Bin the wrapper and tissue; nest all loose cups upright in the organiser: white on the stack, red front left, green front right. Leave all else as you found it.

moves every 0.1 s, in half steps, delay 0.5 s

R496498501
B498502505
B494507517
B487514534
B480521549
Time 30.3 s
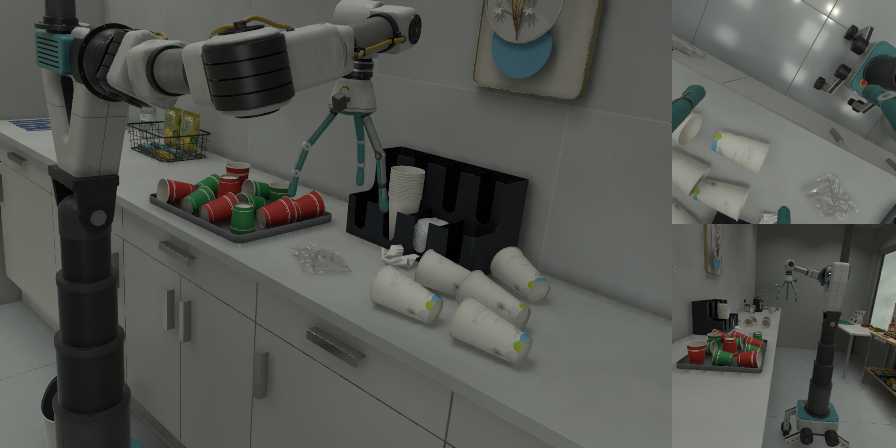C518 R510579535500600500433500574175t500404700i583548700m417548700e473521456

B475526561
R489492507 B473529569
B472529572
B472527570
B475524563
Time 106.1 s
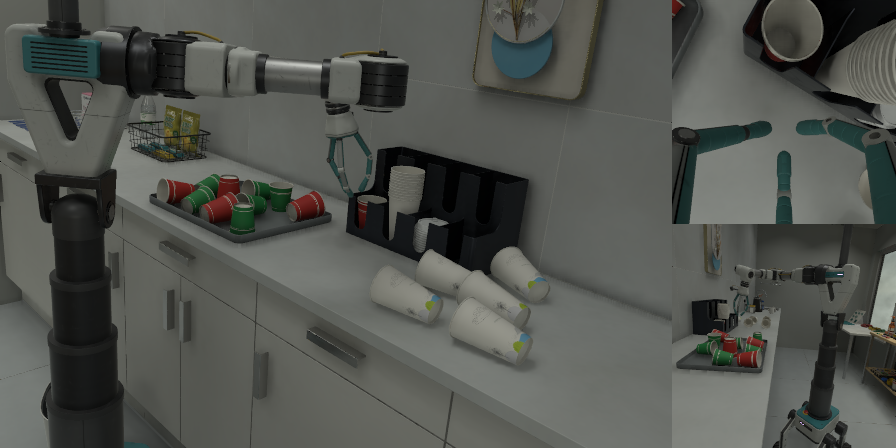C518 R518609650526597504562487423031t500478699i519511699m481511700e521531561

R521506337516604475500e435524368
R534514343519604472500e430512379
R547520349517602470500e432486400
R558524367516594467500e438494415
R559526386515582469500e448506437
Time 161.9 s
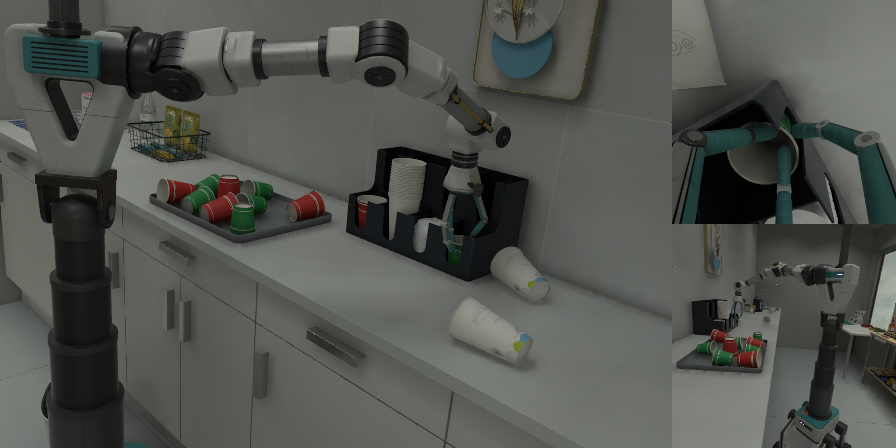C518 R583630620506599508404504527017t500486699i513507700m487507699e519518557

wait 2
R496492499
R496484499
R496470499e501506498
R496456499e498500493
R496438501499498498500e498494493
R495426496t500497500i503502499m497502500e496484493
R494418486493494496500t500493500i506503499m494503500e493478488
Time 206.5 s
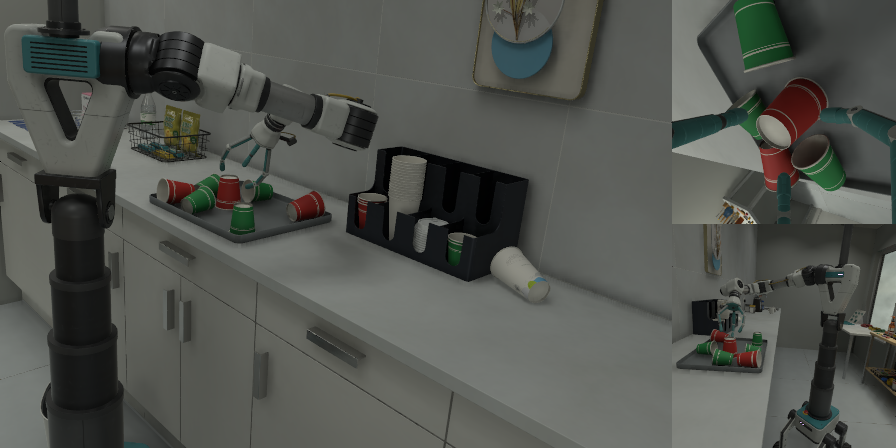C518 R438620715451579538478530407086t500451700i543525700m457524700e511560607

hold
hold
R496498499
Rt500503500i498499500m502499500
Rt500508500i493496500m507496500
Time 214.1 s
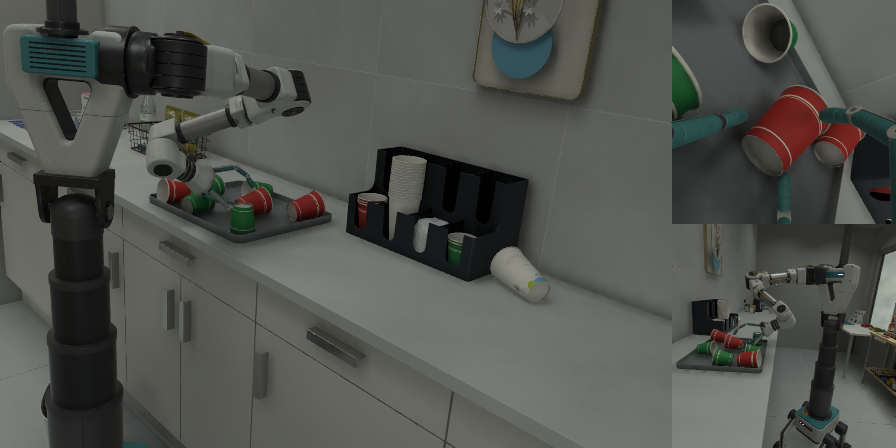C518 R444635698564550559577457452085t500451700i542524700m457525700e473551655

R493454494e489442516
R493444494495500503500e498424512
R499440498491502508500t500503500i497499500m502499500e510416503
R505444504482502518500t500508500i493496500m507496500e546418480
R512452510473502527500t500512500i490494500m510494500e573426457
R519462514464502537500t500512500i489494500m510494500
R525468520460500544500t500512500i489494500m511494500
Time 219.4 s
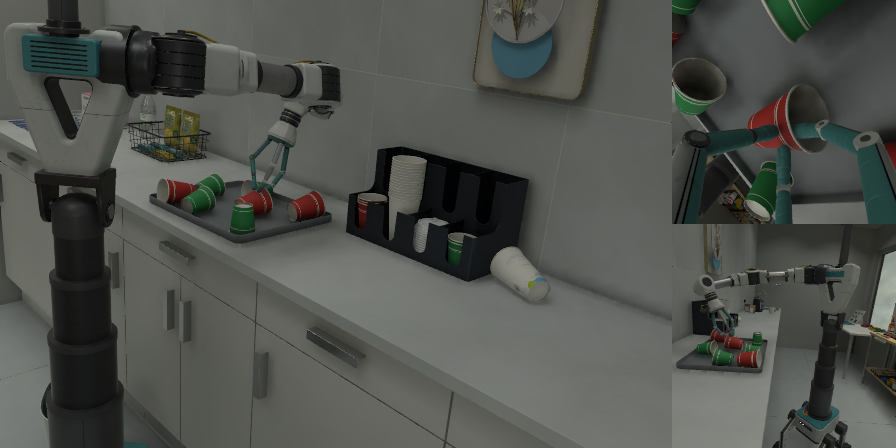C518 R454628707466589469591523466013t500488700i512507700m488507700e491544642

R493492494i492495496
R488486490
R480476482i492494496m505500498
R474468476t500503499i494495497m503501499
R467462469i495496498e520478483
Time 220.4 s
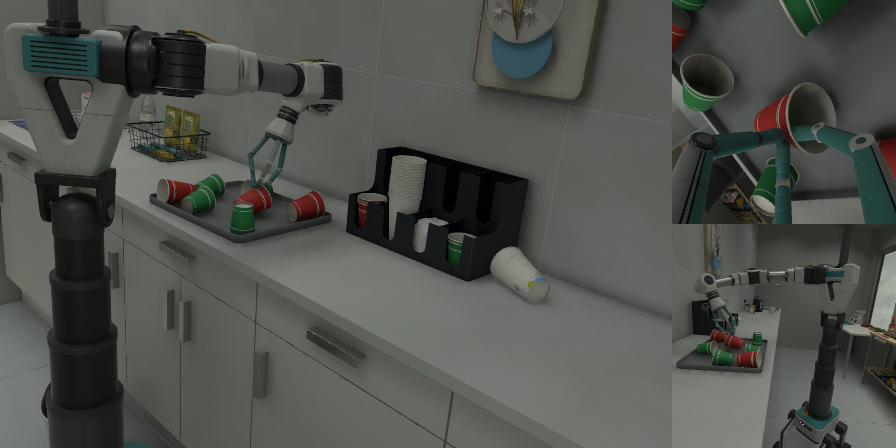C518 R452625705466589469591523466002t500494699i508505699m494503698e493543640

R497464497
hold
hold
hold
R508486494502498499500
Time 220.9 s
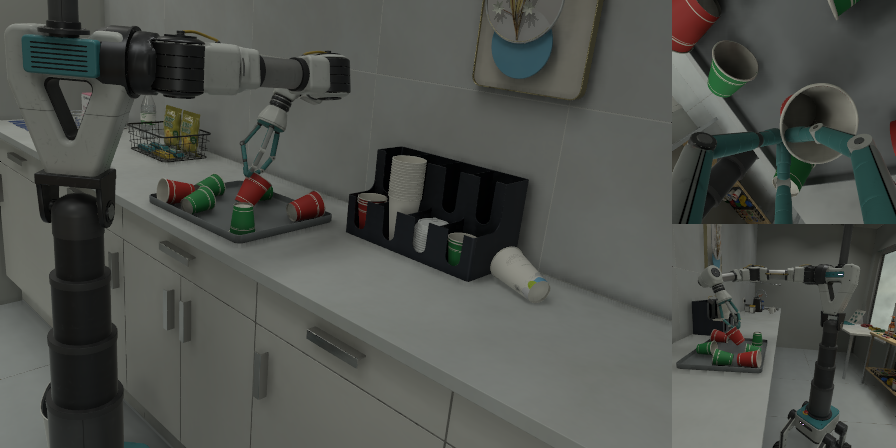C518 R447615700466589469591523466000t500494698i506504699m494503698e497538637

R520472489506498495500
R544448480513498491500
R565428471519496487500
R588410464524496482500
R604402460527494479500
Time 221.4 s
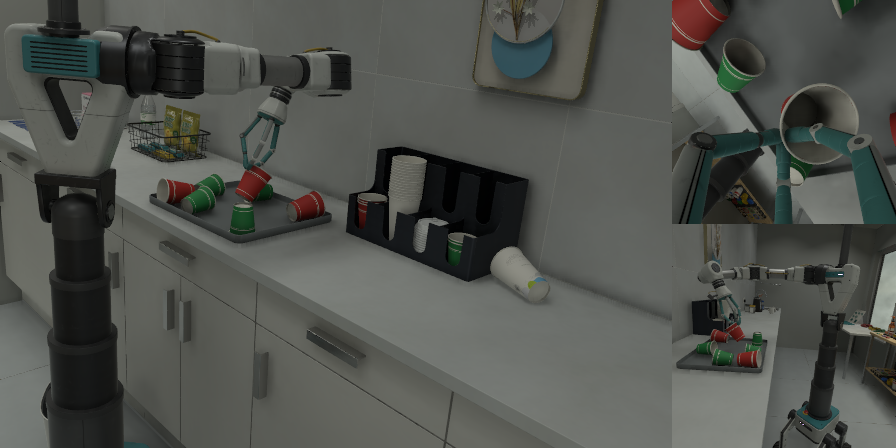C518 R447611700466589469591523466000t500494698i506504699m494503698e497536637

R615412457528494477500
R624428454528492477500e554474397
R634452450526492476500e548484393
R643470449526492474500
R650486445526494474500
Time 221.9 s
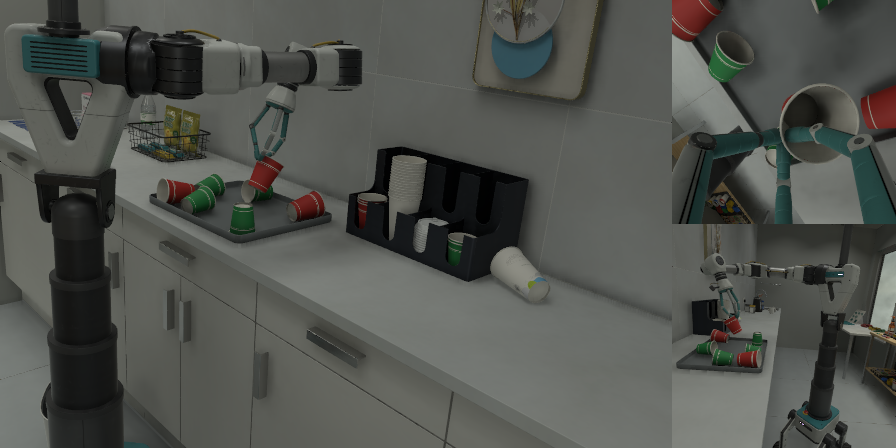C518 R457601697472593476593520470000t500494698i506504699m494503698e504531628

R652494445528494475500
R650504445528492475500
R643514447526492474500
R624528454524494476500
R603544462519496479500i498497499
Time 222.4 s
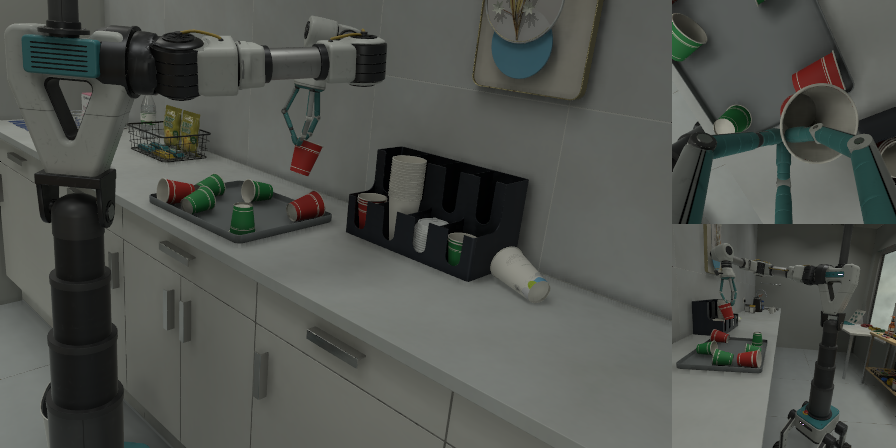C518 R484588689488599495597510477000t500494698i506504699m494503698e515525607

R573562472515496484500
R547574481510496488500
R524580488
R508582494
R501578496
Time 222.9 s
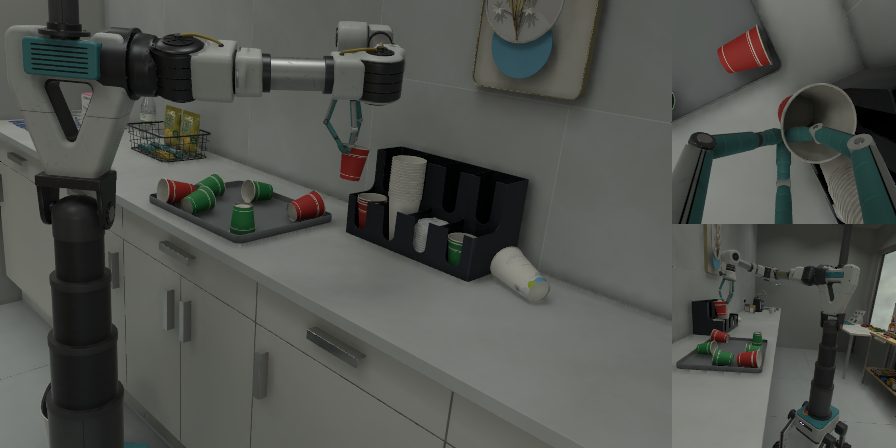C518 R516590680505599514598497483000t500494698i506504699m494503698e521531582

R497570497
R497558497
R497544497
R497530497
R497518497i498498499
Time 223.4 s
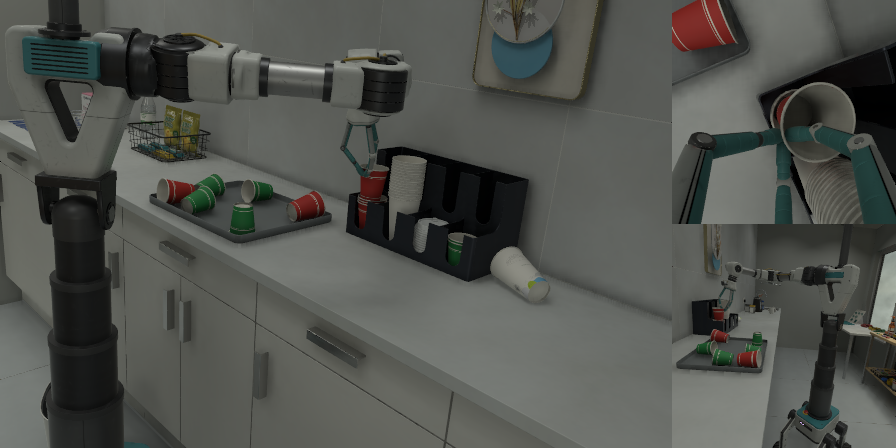C518 R527605676513597521598491485000t500494698i506504699m494503698e521535572

Rt500501500i499499500m501500500
Rt500499500i501500500m499500500
R495498496t500498500i501501500m499501500
Rt500500499i500500499m500500499
Rt500499500m500501500
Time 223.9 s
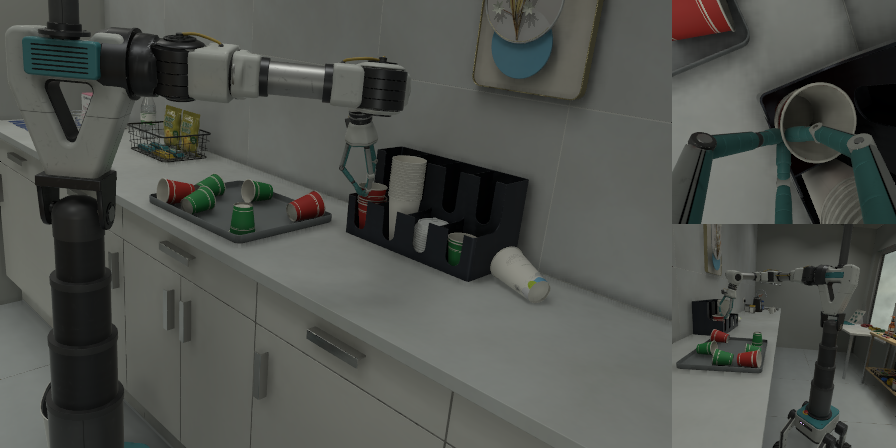C518 R527617676513597521598490485000t500494698i506504699m494503698e521535572

R495496496t500497500i503502500m497502500
Rt500496500i504502500m496502500
Rt500496500m497502500
Rt500497501m499501501
Ri501501501m499501501
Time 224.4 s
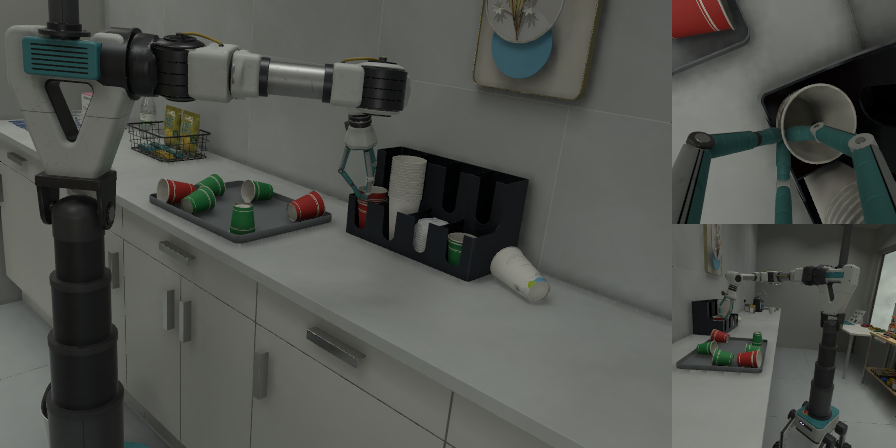C518 R527618676513597521598490485003t500493698i507504699m493503698e521535572

Rt500498501i501501501m499501501
hold
hold
R499490498
R496480499
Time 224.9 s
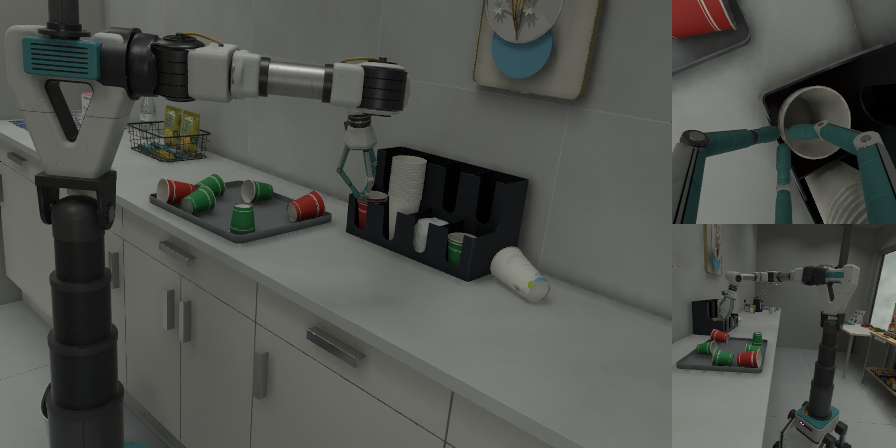C518 R527618676513597521598490485012t500488698i511506699m489506698e521535572

R495460503497502503500
R489440509494504507500t500497500i503501500m497502500
R481420521488506511500t500492500i507504500m493504500
R468410536482508518500e497478574
R452416555477510522500e488470609
R434432574473512527500e477464639
R421462591469514528500e465466661
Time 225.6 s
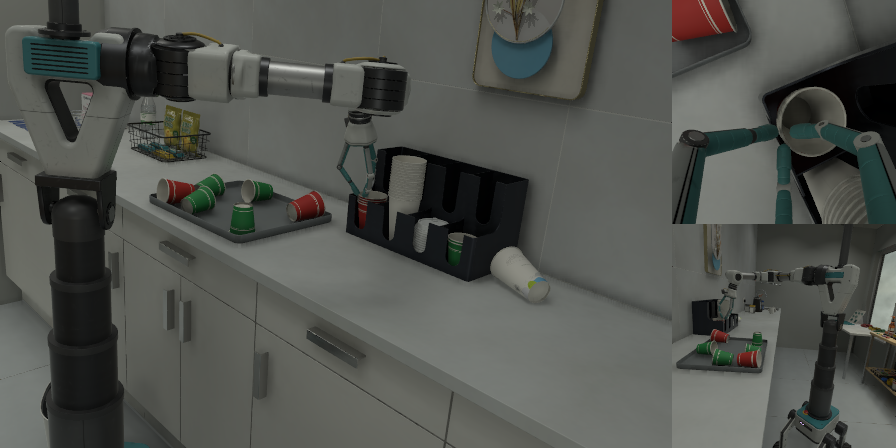C518 R527615676512597520598491484015t500486699i512507699m488507699e521535572

R412490601467514528500
R411520603467514528500
R413546597467514526500
R425564584470512524500
R438570569473510521500
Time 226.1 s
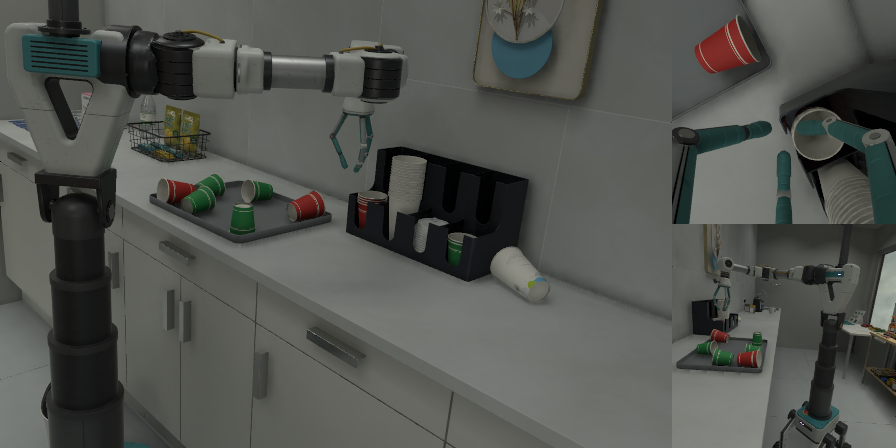C518 R518600685498600506598503478030t500478699i519511700m482511699e520531588

R455562547481508515500
R468546530486506511500
R481526513
R491510503
hold
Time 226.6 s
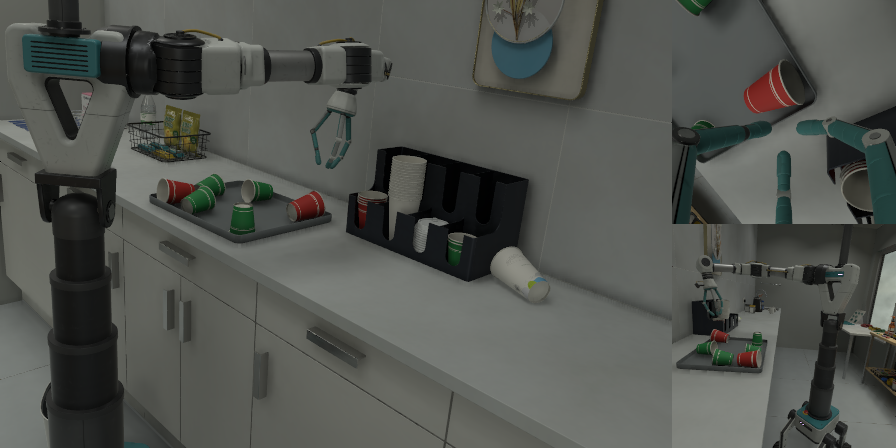C518 R500606704479596483593515467030t500478699i519511700m482511699e507529623

hold
hold
hold
hold
R497496495
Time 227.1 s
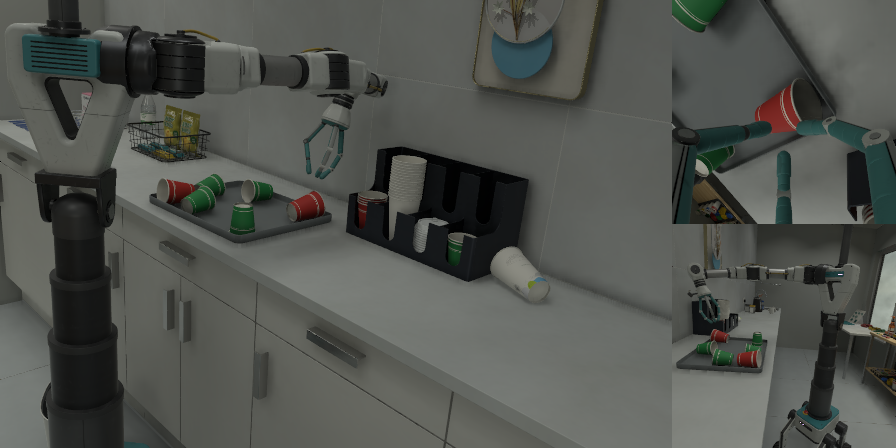C518 R494614709472593476591518463030t500478699i519511700m482511699e496536638

hold
hold
R497496495
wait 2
R497504495
R495514494
R495530494
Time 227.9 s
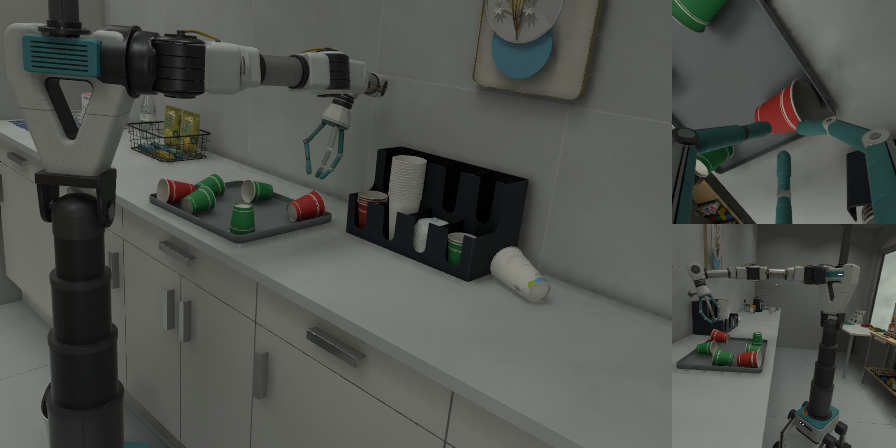C518 R495614709472593477591518463030t500478699i519511700m482511699e496536638

R493540494
R493548494
R493548494
R490542491
R488532490
R485520487
R487510488
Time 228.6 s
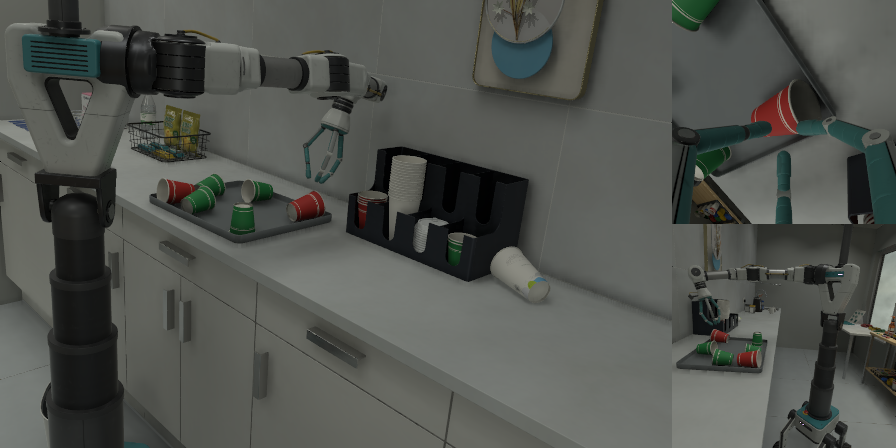C518 R494618709472593477591518463030t500478699i519511700m482511699e496538638

hold
hold
hold
Rt500502500i498498500m502499500
Rt500504500i496497500m504498500
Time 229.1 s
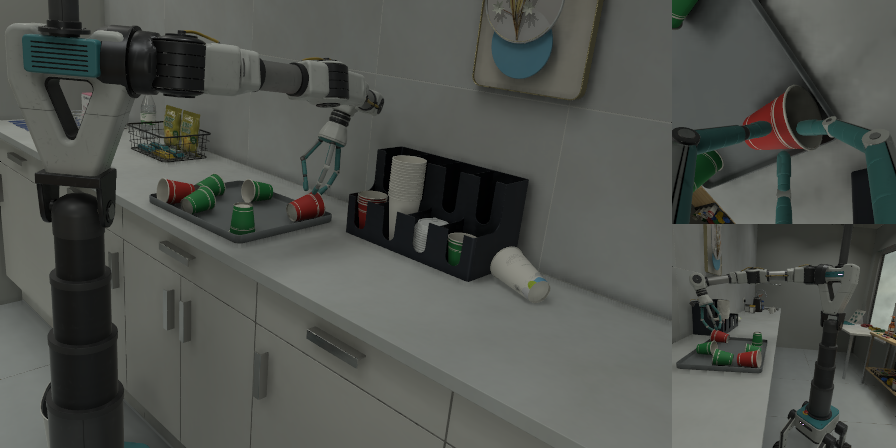C518 R493627708472593476591518463030t500478699i519511700m482511699e496542637

Rt500504500i496497500
Rt500504500i495498500m504498500
Rt500504500i495498500m504498500
Rt500504500i495498500m504498500
Rt500504500i496497500m504498500
Rt500504500i496497500m504498500
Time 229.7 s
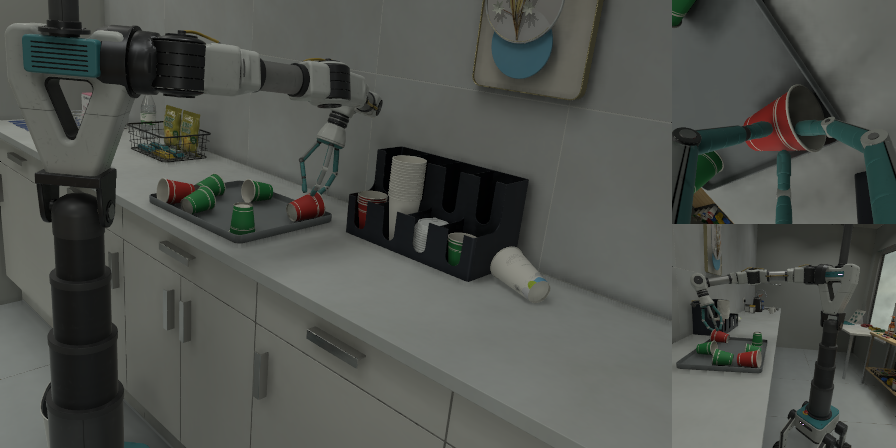C518 R492628707472593477591518463026t500481699i517509700m483510699e497542637

Rt500501500i499499499m500499500
Rt500504498i493496497m505497498
R495496494t500505498i492495496m506496497
R492492491
R487484488
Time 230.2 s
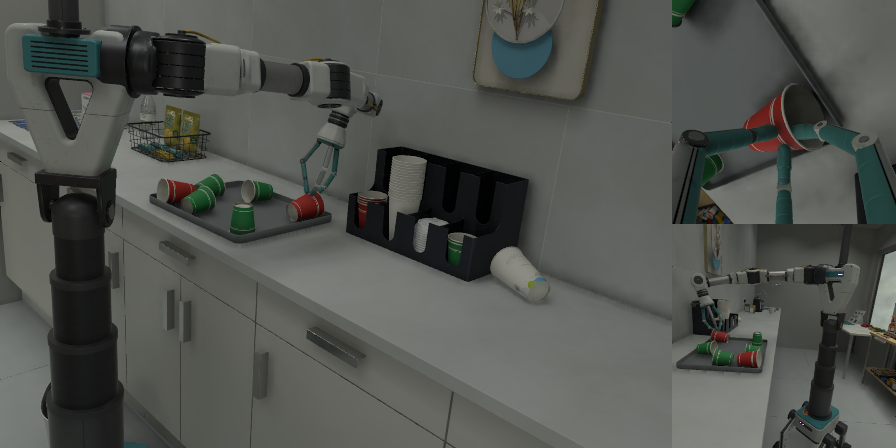C518 R492628707472593477591518463013t500487699i511506700m489507699e497542637

R477474481
R468466474
R462462468
R460462465
R465452471t500502500i495498499m503500500
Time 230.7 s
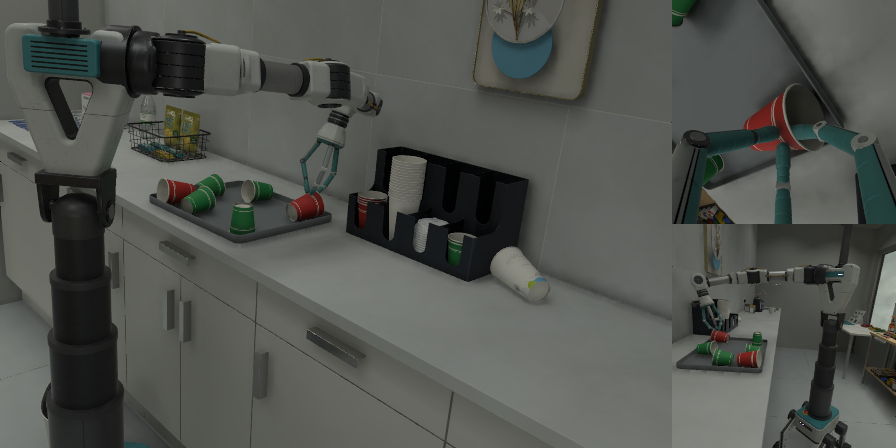C518 R492627707472593477591518463010t500489699i510506699m490504698e497542636

R475442478i497498500
R485438487t500503500m503499500
R492446493t500503499i496497499m504498499e502478501
R495464496t500504499
R497480497i495497498m504499499
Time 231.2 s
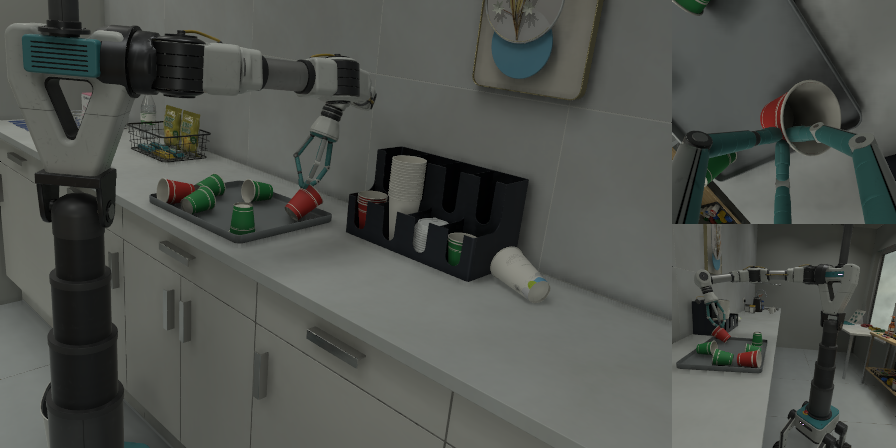C518 R486622702472593477591518463003t500491698i506503698m493502697e502538630

hold
Ri495496498
Rm505498499
hold
R499490496
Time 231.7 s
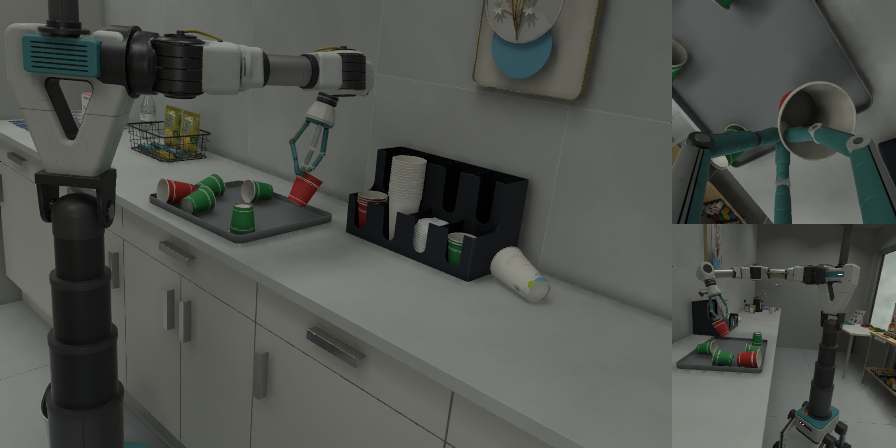C518 R483612700472593477591518463000t500493698i506503699m494502698e505534627

R504476493503498497500
R513452485509498492500m504498498
R523424478512498487500
R536396471516498480500
R544374465519496477500
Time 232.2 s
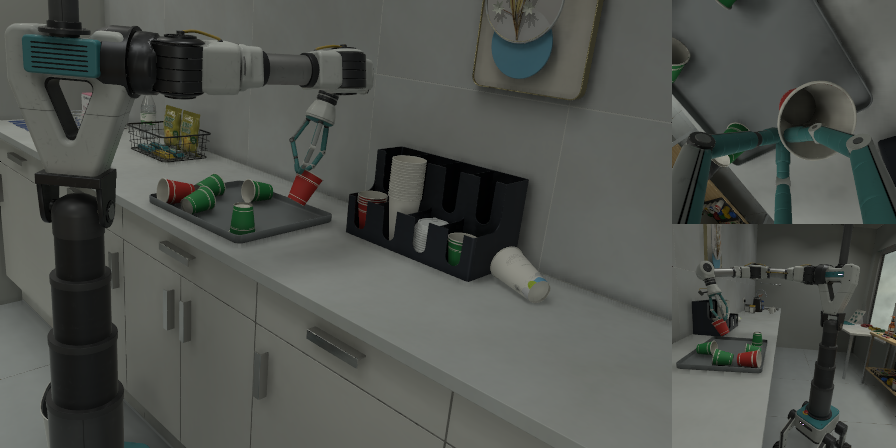C518 R483611700472593477591518463000t500493698i506503699m495502698e505533627

R554372458521496473500
R567384451523496473500
R582412441523496473500
R599442434521494473500
R609476428521494471500
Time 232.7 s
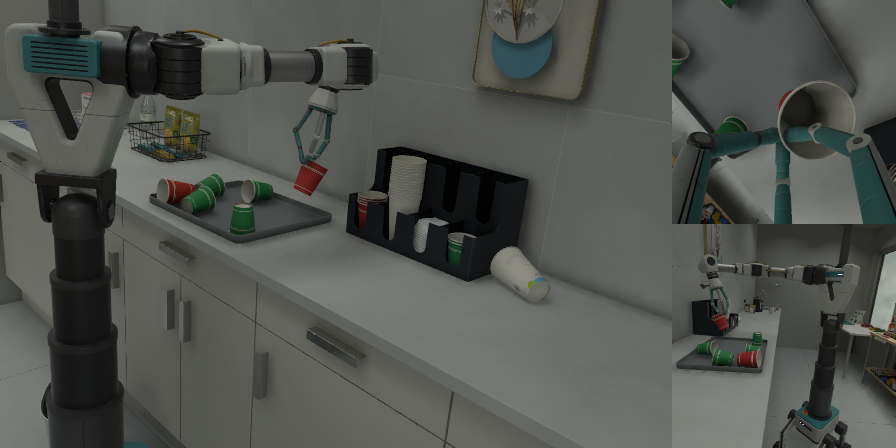C518 R487601698478596482592515465000t500493699i506503699m495502698e508529621

R612510427521496471500
R601542434521496471500
R581568445520496475500
R556588460515496477500
R533598474511496484500
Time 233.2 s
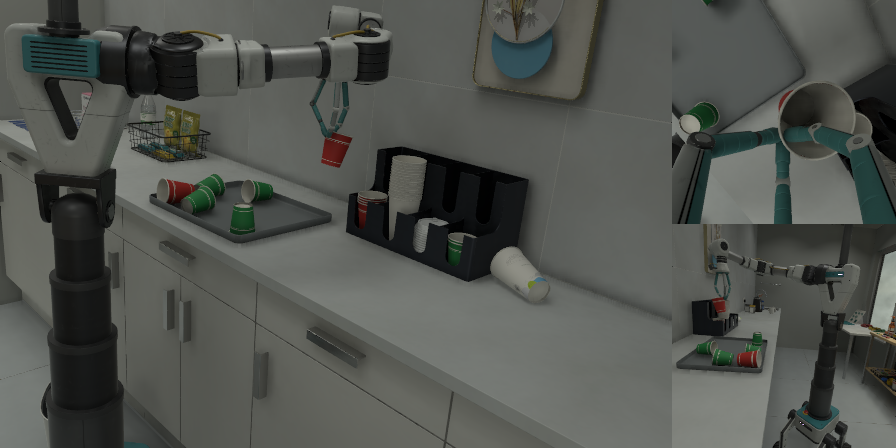C518 R503580689497600497595502469000t500493699i506503699m495502698e516523603

R515598486507498490500
R504594493
R499586496
R497576497
R497564497
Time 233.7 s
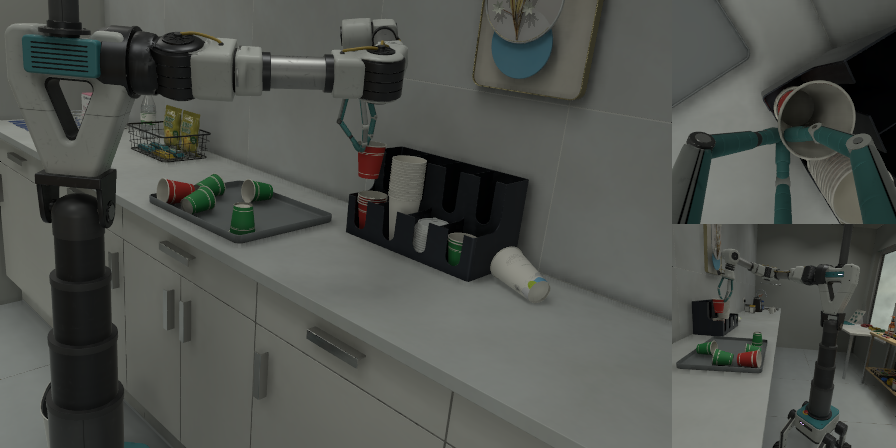C518 R525589677516598512595488471000t500493699i506503699m495502698e521530581

R497550497
R497536497
R497524497
Rt500502499i497498499m502499499
R497504497t500499500i500500501m500500501
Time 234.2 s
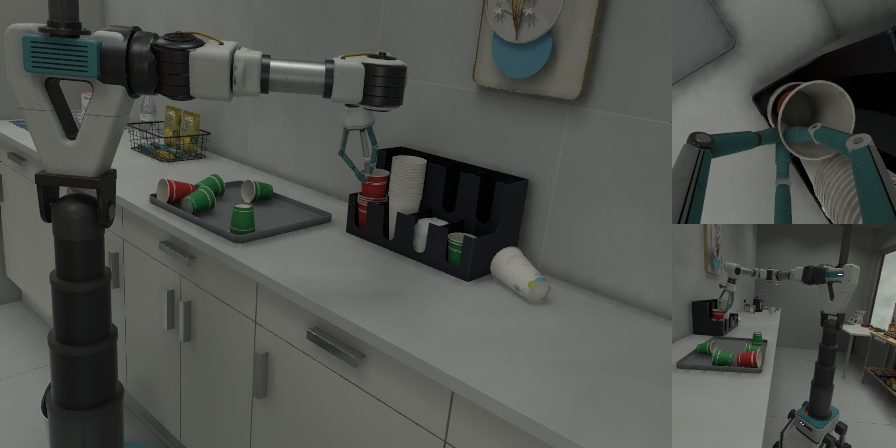C518 R527608676520597515595485471000t500493699i506503699m495502698e521533577

R495498496i501500500m499500500
Rt500498500i501501500m499501500
R493496496t500499500i500500499
Ri501500500m499501500
Rt500497500i503502500m497502500
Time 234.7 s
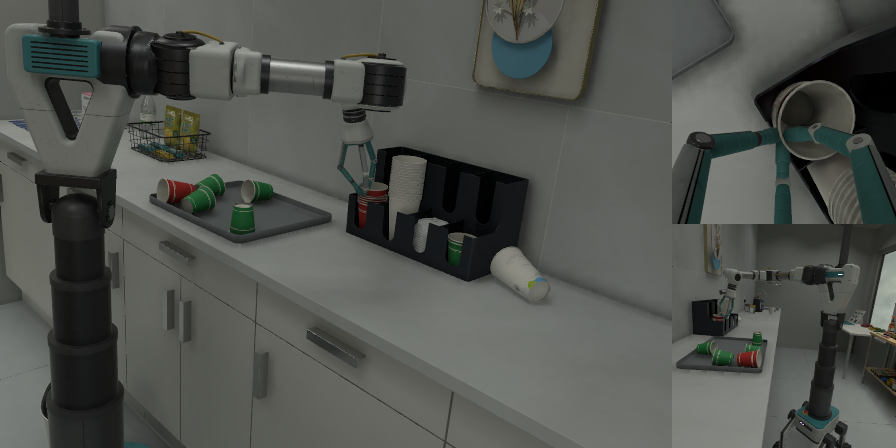C518 R527616676520597515595485471000t500493698i506503699m494502698e521534577

hold
R499498498i503502500m497502500
Rt500498500i502502500m498502500
Rt500498501i502501500m498502501
Rm498502501
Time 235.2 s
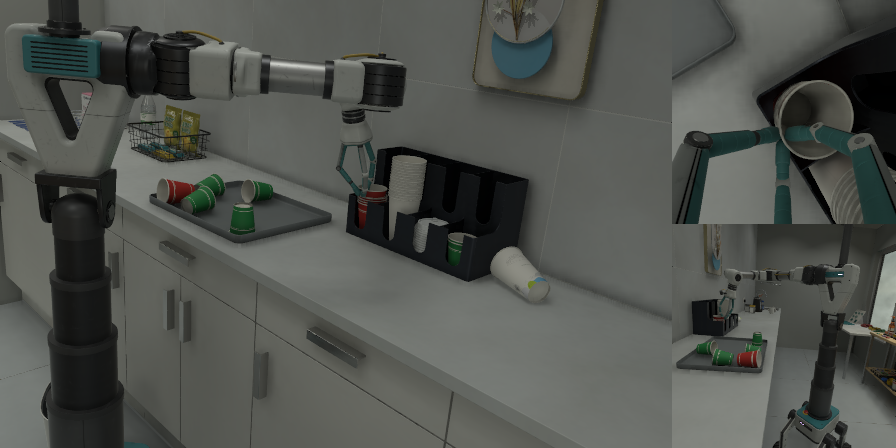C518 R527617676520597515595485471004t500491699i507504699m493503699e521534577

R497496497
hold
hold
R499490498
R496482499
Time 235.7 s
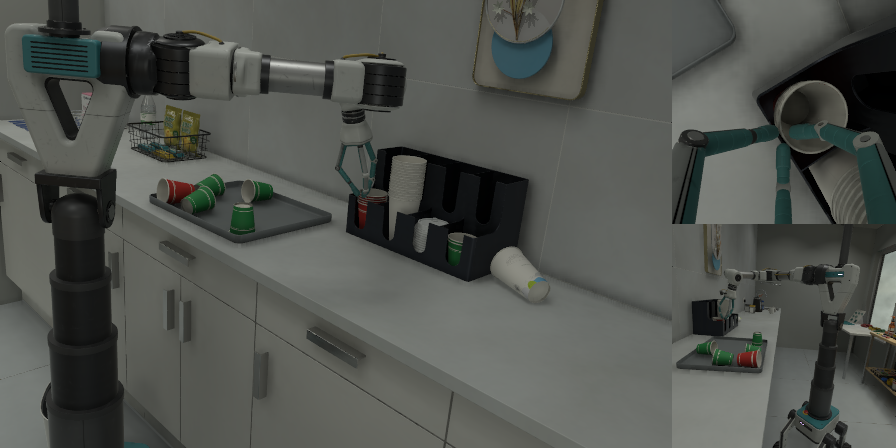C518 R527617676520597515595485471014t500486699i512507699m489506699e521534577

R484474497497500503500
R468470497493500508500t500497500i503502500m498502500
R438474498484500518500t500492500i508505500m493505500
R411480498477502527500t500487500i512507500m488507500
R377494499468502536500t500484500i514508500m486508500
R357504497462504543500t500483500i515509500m485509500
R343512495459504546500t500483500i515509500m485509500
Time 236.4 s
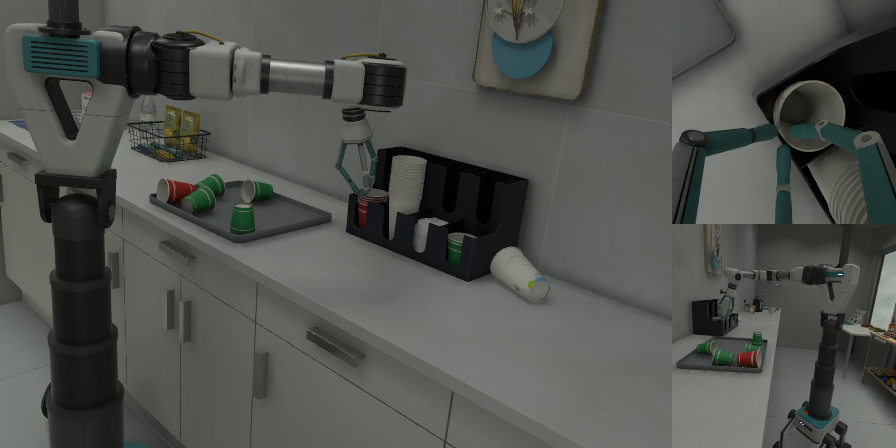C518 R526615676520597515595485471015t500486700i512507699m488507699e521534577

R339516496457504548500t500487500i512507500m488507500
R337518495456502550500
R339520496456502550500
R349520495462502545500
R368518496465504540500
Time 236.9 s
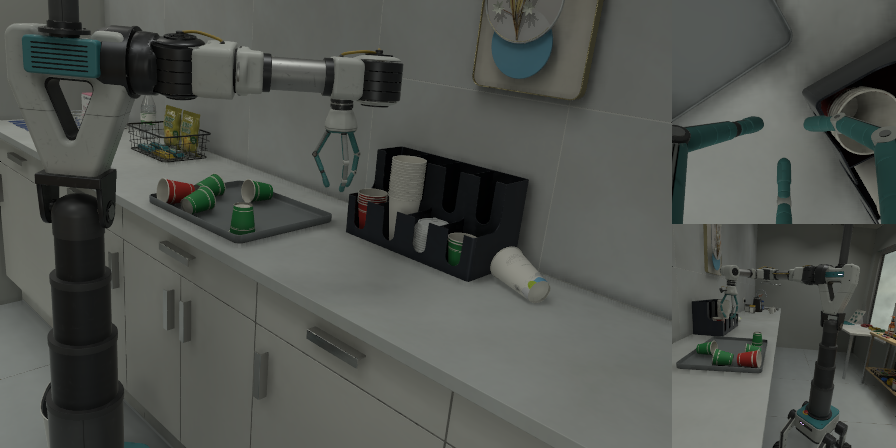C518 R507612675501600498596499472054t500466700i529517699m472517700e520533588

R397512494474502530500e472494565
R428508495481502521500
R459502496
R480500496496502507500
hold
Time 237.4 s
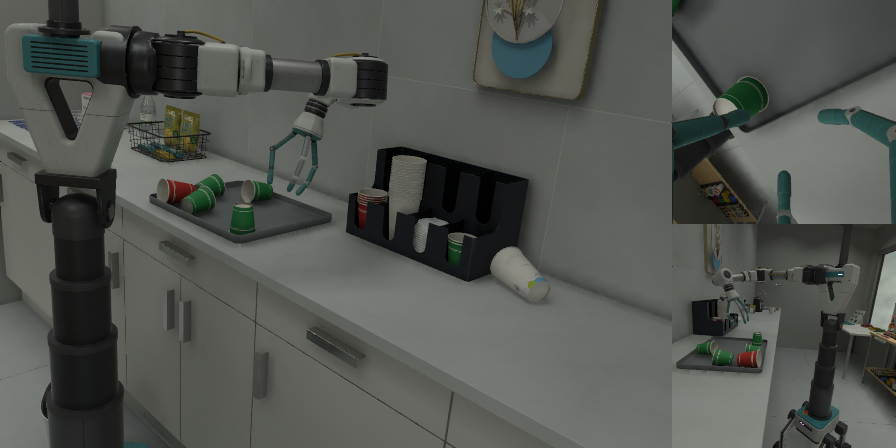C518 R472616672468590469592522467081t500453700i540523699m460523700e515537608

hold
hold
hold
hold
R495506494
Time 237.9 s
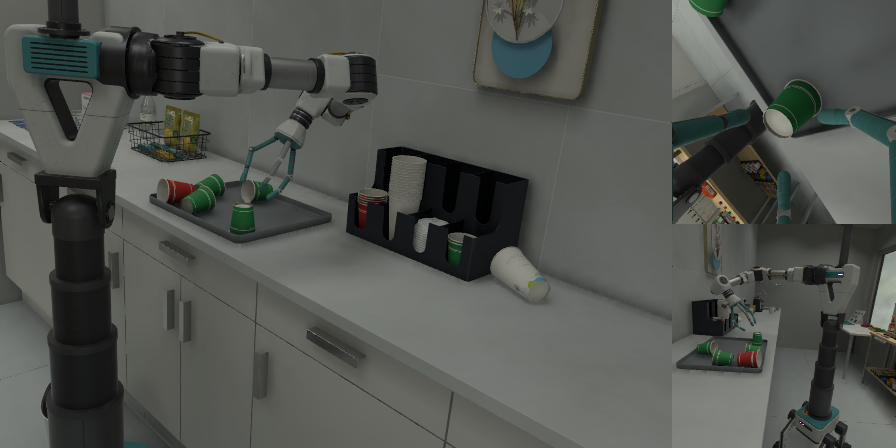C518 R457617671455579459587530462081t500453700i540523699m460523700e511536617

R492518491
R486536485
R482548484
R480552482
R480550482
R482542482
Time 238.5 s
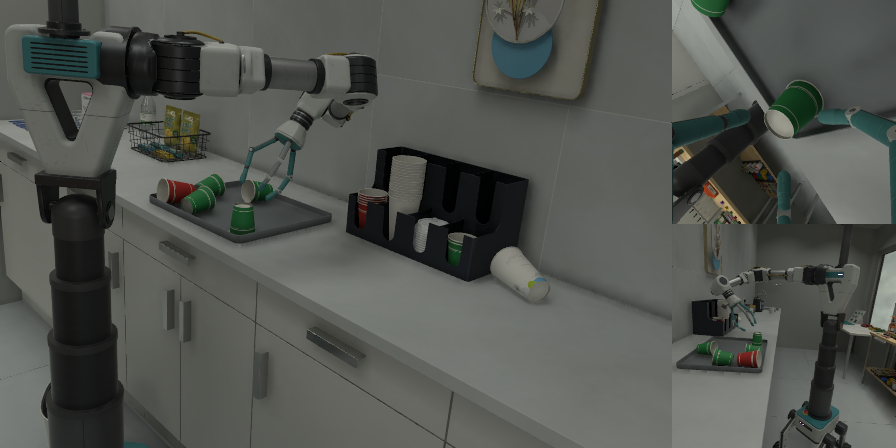C518 R457618671454578459587531462081t500453700i540523699m460523700e511536617

R484536485
R485526487
R488518490
R492510493
hold
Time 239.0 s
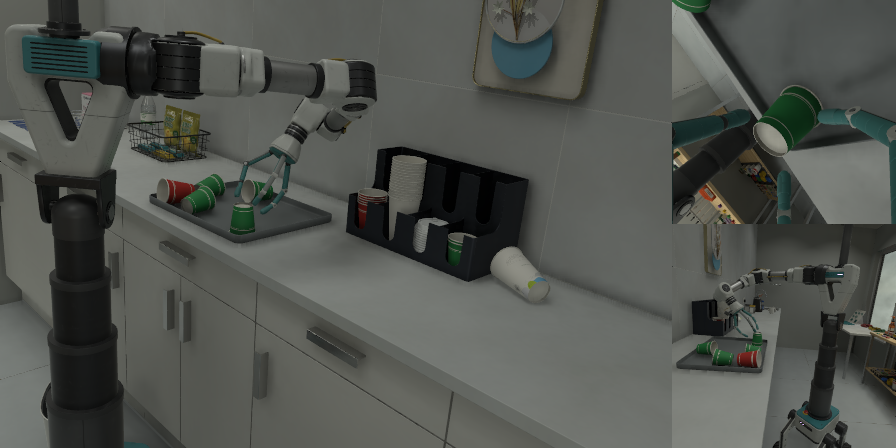C518 R453628668454578459587531462081t500453700i540523699m460523700e510540617

hold
Rt500503500i498499500m502498500
Rt500508500i493496500m507496500
Rt500501500i498499500m502499500
Rt500506499i492495499m508496499
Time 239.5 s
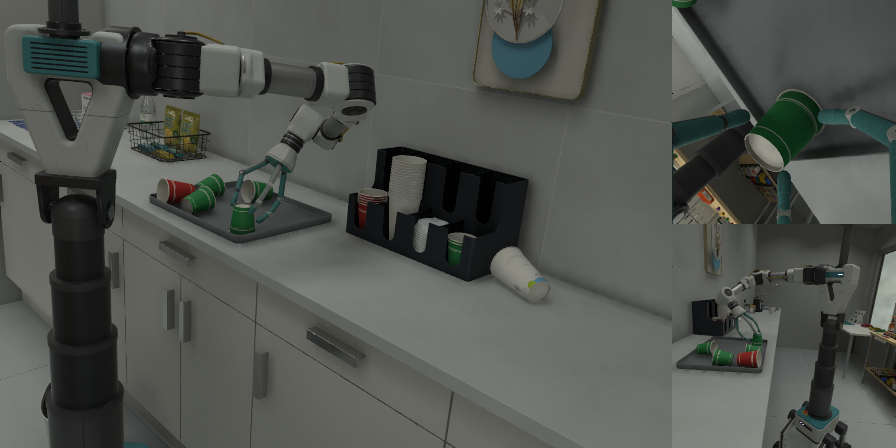C518 R451633666454579459587531462081t500453700i540523699m460523700e510542617

Rt500503500i498499500m502499500
Rt500505500i496498500m504497500
Rt500501500m501499500
Rt500505499i493496499m507496499
Rt500506499i492495499m508495499
hold
